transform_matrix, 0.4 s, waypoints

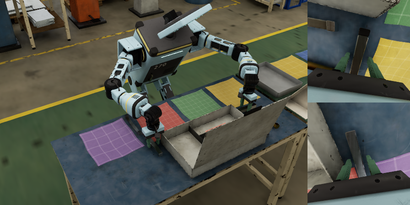R 612 -406 29, 0 0 -100, -4 -100 0, 45. L 632 255 22, 0 0 -100, -100 4 0, 53. Base. Camera 1701 -1045 1272, -68 41 -61, 51 86 -1
right matrix: 0.999 -0.042 0.001 0.612 -0.042 -0.999 0.000 -0.406 0.001 0.000 -1.000 0.029; gripper: 0.045
left matrix: -0.042 -0.999 0.002 0.632 -0.999 0.042 0.004 0.255 -0.004 -0.002 -1.000 0.022; gripper: 0.053
base: 0.000 0.000 0.000

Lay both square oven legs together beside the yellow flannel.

right matrix: 0.999 -0.043 0.001 0.613 -0.043 -0.999 0.000 -0.406 0.001 0.000 -1.000 0.025
left matrix: -0.041 -0.999 0.004 0.632 -0.999 0.041 0.004 0.255 -0.004 -0.004 -1.000 0.018
